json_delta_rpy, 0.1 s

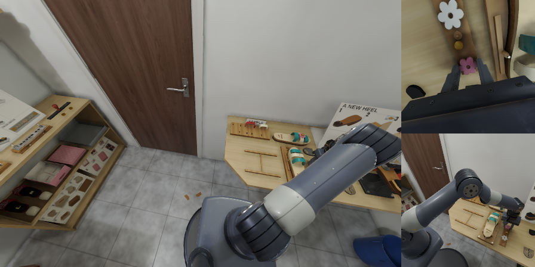R 467 -440 28, 0 0 -100, 1 100 0, 36. Base. Camera 15 165 760, 60 11 -79, 17 -99 0

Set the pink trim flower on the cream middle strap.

{"arm": {"position": {"x": 0.5, "y": 0.3, "z": 5.1}, "grip": 0.00}}
